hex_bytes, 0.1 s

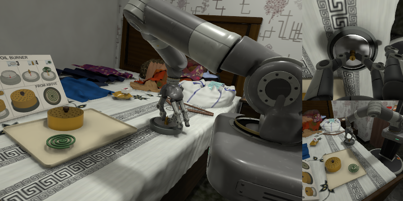R 125 358 966, 0 100 0, 74 0 -67, 11, tips 0 -19 175, 30 100 175, 0 16 178, -30 94 176. Base. Camera 413, 3 28 96, 99 -12 0

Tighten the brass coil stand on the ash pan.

800800800802801AB2FFE800800800800800800800800800800800800800800800
